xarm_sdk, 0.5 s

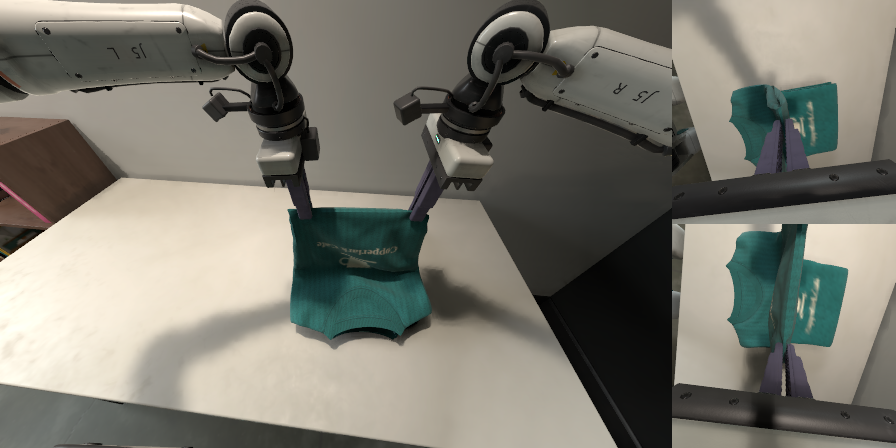R 484 -125 291, 13 7 -99, 99 4 14, 6. L 475 89 291, 14 -7 -99, 99 4 13, 7. Base. Camera 152 6 575, 71 5 -70, 7 -100 0
right.set_servo_cartesian([484.4, -125.5, 291.0, 172.1, -3.7, 92.8])
right.set_gripper_position(39)
left.set_servo_cartesian([475.0, 88.7, 290.8, 172.2, 4.3, 91.9])
left.set_gripper_position(44)
base.move(0.0, 0.0, 0.0)

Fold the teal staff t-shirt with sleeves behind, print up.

right.set_servo_cartesian([418.6, -119.0, 336.4, 172.4, -3.7, 92.8])
right.set_gripper_position(49)
left.set_servo_cartesian([408.8, 94.2, 335.0, 172.8, 3.8, 91.9])
left.set_gripper_position(49)
base.move(-0.1, 0.0, 0.0)
